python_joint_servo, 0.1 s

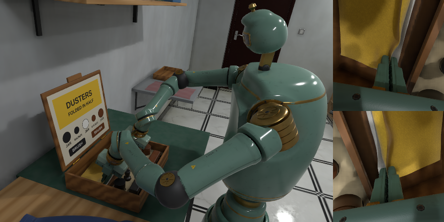R joints 88 11 -108 80 -139 78 -23, 552 -35 30, 32 -4 -95, 94 -14 32, 2. L joints 65 31 -71 85 74 -86 -21, 587 165 32, 33 -6 -94, -93 13 -34, 2. Torso joints 303. Base. Camera 296 839 688, 11 -90 -43, -98 -17 10
right.servo_j([1.539, 0.187, -1.893, 1.402, -2.433, 1.366, -0.409])
right.gripper.move(0.002)
left.servo_j([1.134, 0.548, -1.243, 1.489, 1.293, -1.502, -0.367])
left.gripper.move(0.002)
torso.move(0.303)
base.move(0.000, 0.000, 0.000)

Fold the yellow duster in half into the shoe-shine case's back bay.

right.servo_j([1.540, 0.189, -1.893, 1.405, -2.434, 1.367, -0.407])
right.gripper.move(0.000)
left.servo_j([1.135, 0.548, -1.242, 1.488, 1.294, -1.503, -0.367])
left.gripper.move(0.000)
